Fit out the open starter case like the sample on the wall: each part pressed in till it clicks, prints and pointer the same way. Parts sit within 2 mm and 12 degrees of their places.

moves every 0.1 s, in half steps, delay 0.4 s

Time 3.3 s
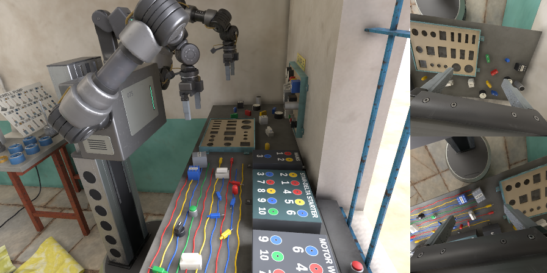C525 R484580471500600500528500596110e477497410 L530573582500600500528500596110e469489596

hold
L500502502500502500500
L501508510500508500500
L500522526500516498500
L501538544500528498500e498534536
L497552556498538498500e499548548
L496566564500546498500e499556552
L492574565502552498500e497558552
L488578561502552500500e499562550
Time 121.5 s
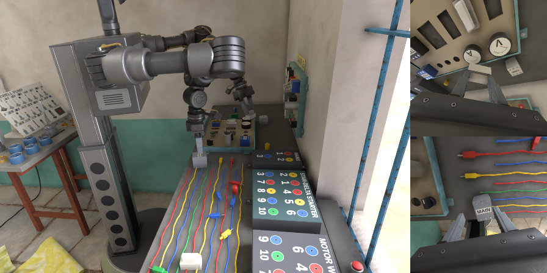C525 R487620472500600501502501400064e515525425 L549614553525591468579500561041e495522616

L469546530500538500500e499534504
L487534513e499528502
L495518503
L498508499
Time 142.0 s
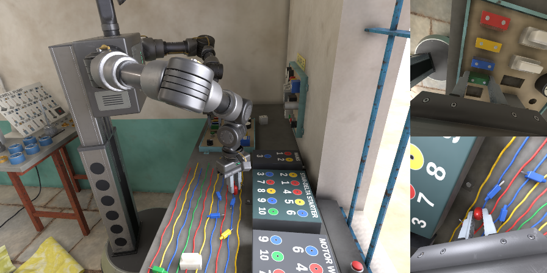C525 R516635421500600500417500444018e490531379 L505631551500600499599500483041e500534605

hold
L500500500500500500500
hold
hold
hold
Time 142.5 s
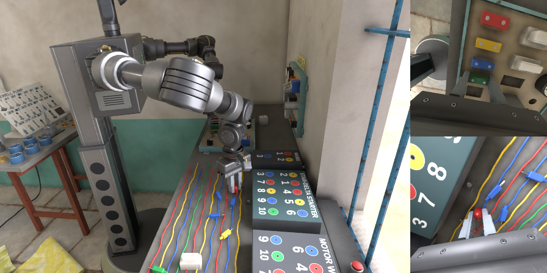C525 R517635421500600500417500444018e490531379 L505631551500600499599499483041e500534605

L500500500500500500510
hold
hold
hold
hold
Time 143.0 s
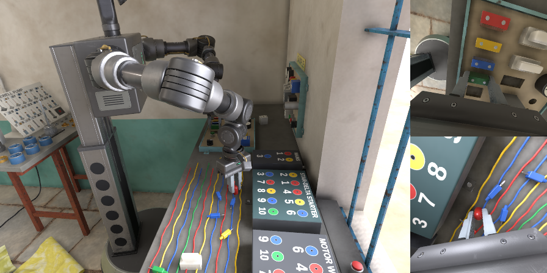C525 R517635421500600500417500444018e490531379 L505631551500600499599500483041e500534605

hold
R500496500 L499492502
R500484500 L499476502502500501500
R503460509 L504460512
R506430532500502500500 L517448537
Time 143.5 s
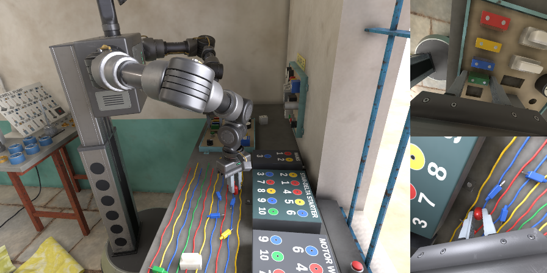C525 R517635421500600500417500444018e490531379 L505631551500600499599500483051e500534605

R512416559 L532450570500498500489
R519428593 L547470598
R528452617499502502500e569468591 L556490618500496500500
R531478627e574482607 L559500625
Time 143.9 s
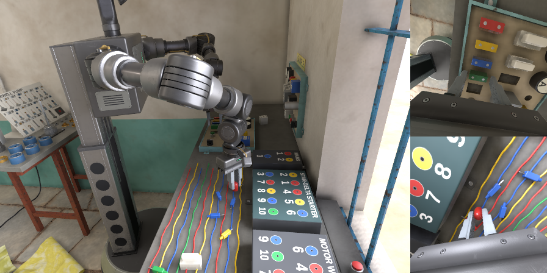C525 R517627423500600500417500444018e490527379 L506624554500600500599500483051e499529608

R531494627e567494609 L561502626500496500500
R528502625502502501500e558502610 L560500623
R527502627 L558498623500496500500e468490544
R529500628501502498500 L558498623e477490530
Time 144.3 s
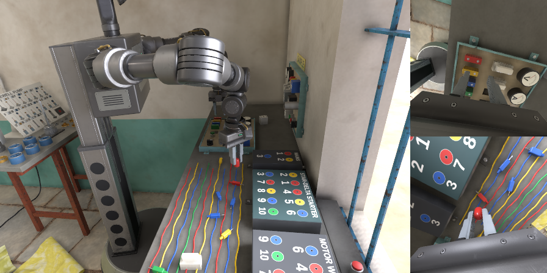C525 R522617441500600499416500445018e498521389 L515621572500600500599500485040e493525620

R531498628501502498500 L558504623
R531498628 L556514618501498498500
R530502626500502500500 L546526602503496499500
R530500626 L534532568
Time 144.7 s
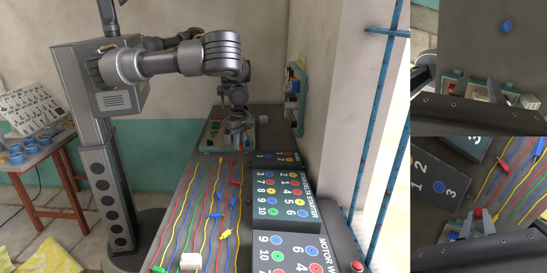C525 R528617470500600500416499446018e513521418 L528621600499600500599501487040e485524632

R528500625501502498500 L518530535
R528500625501502498500 L506520513
R528500623
R528502623501502498500e472510640 L501502498
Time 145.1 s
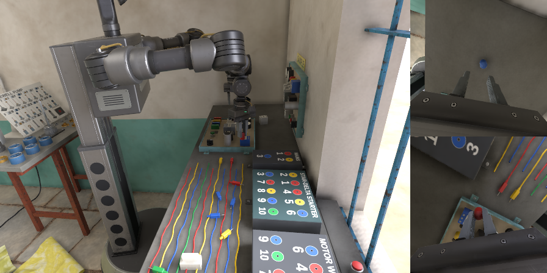C525 R534617496499600499415499448018e517523443 L538625621500600500599500489040e485527633

R525516609
R520538585501502498500
R514554551
R508550522
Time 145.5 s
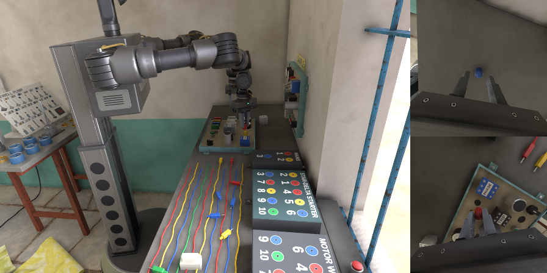C525 R539617518499600500414499449018e515525464 L539627622500600500599500489040e485529632

R505534504
R501518496
R499508497
L498500499
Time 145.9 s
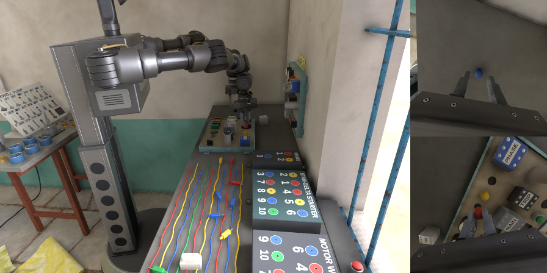C525 R543624533500600500414500449018e507532487 L539628622500600500599500489040e485529632

hold
hold
R501500498
hold
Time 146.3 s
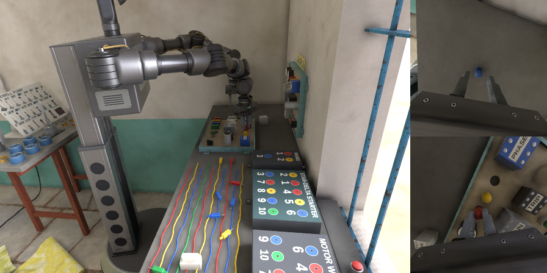C525 R543628533500600500414500450018e506536489 L539627622500600500599500489040e485529632

R500502500 L501506498
R500506500 L501514498
R500512500 L501522498
R500516500 L500528500
R500522500 L500528500
R500530500 L502522501500500500469
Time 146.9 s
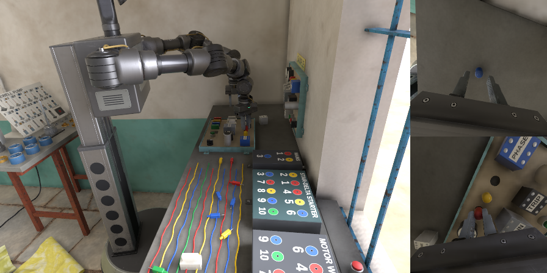C525 R543628533500600500414500450018e506536489 L539628622500600500599500489040e485529632

R500528500 L503514499
R501524498
R501514498
R501502498 L504504501
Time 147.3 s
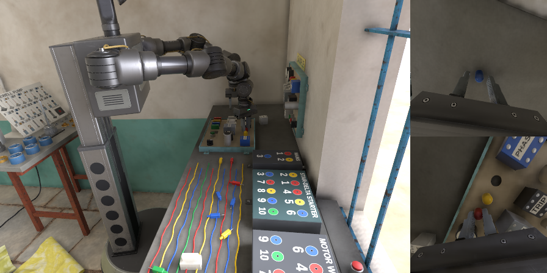C525 R543632533500600500414500449018e505538490 L539633622500600500599500489040e486533631

R501498498
hold
hold
R500498500499500502511
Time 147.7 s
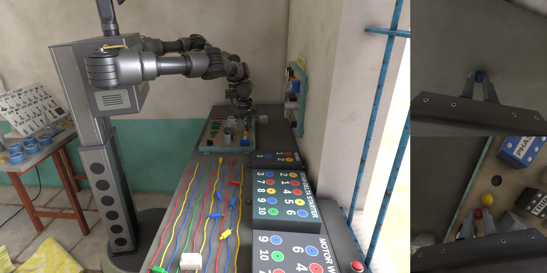C525 R543632533501600500414501449018e505539490 L539634622500600500599500489018e487534630

hold
hold
hold
R500498500
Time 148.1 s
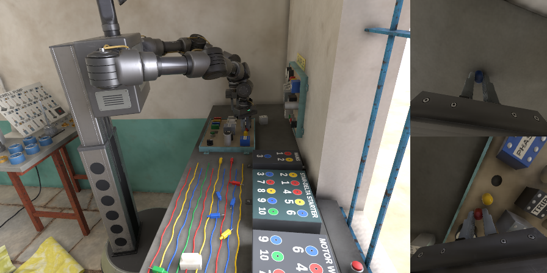C525 R543632533500600500414500449018e505539490 L539634622500600500599500489018e487534630

R503488499 L502494501
R501472496 L501480498
R504454476499498497500 L500448481
R509440448497496495517 L499418458
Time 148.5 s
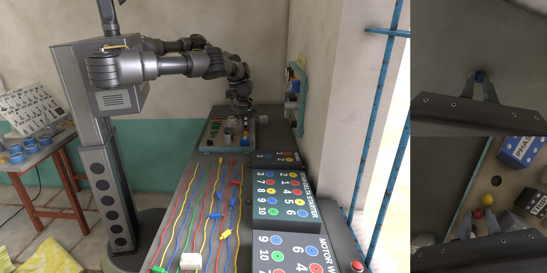C525 R543631533500600500414500450029e505539490 L539634622500600500599500489018e487534630

R515450410496496494500 L500414424500502500500e508440488
R520476382494494494500 L499436396
R524496367494492492500e532468380 L501466378
R527502363492490491500 L503488372499502502500
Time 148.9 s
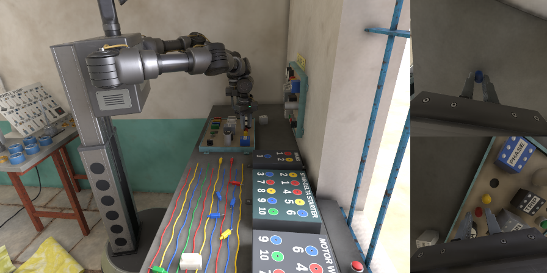C525 R544625531501600499414500449029e507535487 L539628620500600500599500489018e486531631

R526500365492492491500 L503498372
R524498367492492491500 L500500374500502500500
R524498365492492491500 L499500371498502499500e536502424
R524500367491492491500 L499500371498502499500
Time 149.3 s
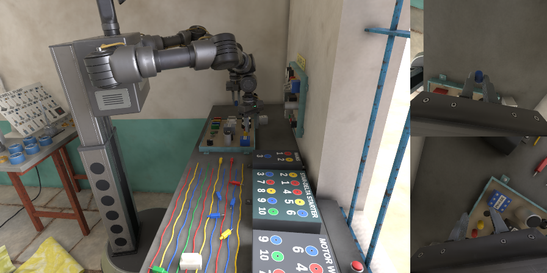C525 R548620507507600496417503445046e515526466 L539617599500600500599500488018e489522626

R525500363490492492500 L500500369500504500500
R524500365490492492500 L499502371
R524500367492492493500 L502500374
R524498367491492491500e475500403 L501500372498502499500
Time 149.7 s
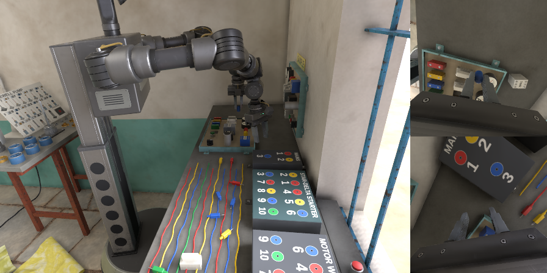C525 R553620480513599491420505440046e517522443 L539617573500600500599500487018e497523612

R524498365491492491500e471506404 L499500371
R524498367491492491500e468516407 L499500371500502500500
R524498365490492492500 L502500380500502500500
R524500365490492492500 L502506393
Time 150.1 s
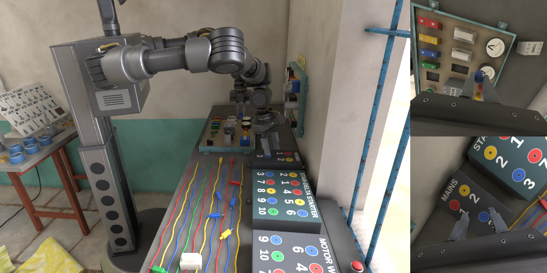C525 R558620453519597486424506435046e514521424 L540617548500600500599500485018e503525593

R526500365491492491500 L500526424
R525498369491492491500e460516430 L499548458499502497500
R524496367490494492500e457520433 L499552485
R523498368490494492500e463512446 L501540498
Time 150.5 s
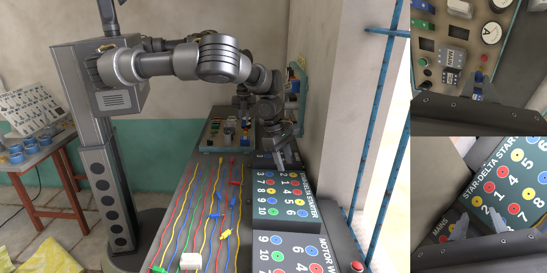C525 R563620426526595481429505430046e508523405 L540617523499600500599501484018e504527570

R525498367491492491500e462512449 L501522503500500500500
R524498367489492490500e465522454 L500512500e497508497
R524498367488492492500 Le502500494
R524496365490492492500e474526470 Le498496499
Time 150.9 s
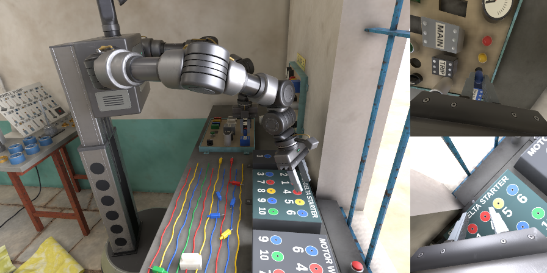C525 R568620399532592476432505426046e500525391 L540625514500600500599500483018e503533558

R525496369490492492500e478532478
R522500370490494492500e487532489
R520510389490494492500e505532504
R517524417492496493500
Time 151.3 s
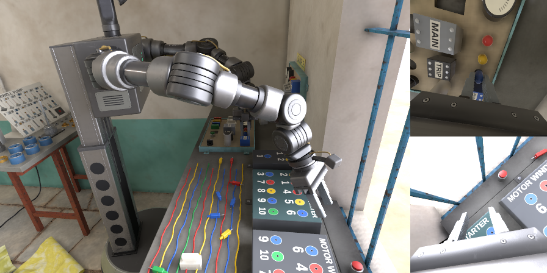C525 R573620372539588472437503422046e493529382 L540628514500600500599500483018e503535557

R511532453
R506534483
R503524499
R501514503
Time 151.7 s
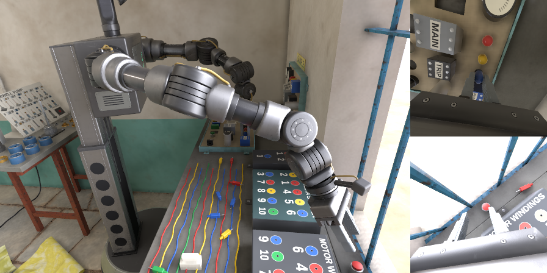C525 R577620347544584468440500420046e491535380 L540627514500600500599500483018e503535557

hold
hold
hold
R496506501 L500504500496500501500
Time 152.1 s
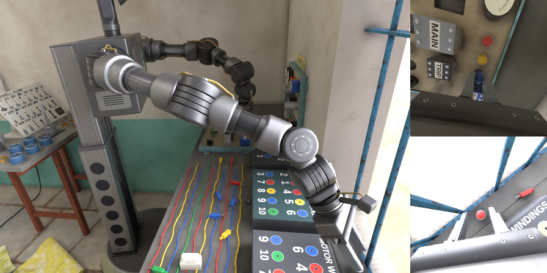C525 R578626343545583467441500419046e493541383 L540628514500600500599500483018e503535557

R492514499 L499508502493500502500
R492522497 L499514502
R498526499 L500518500497500501500
R500526500 L500524500
R500520500500500500468 L500528500
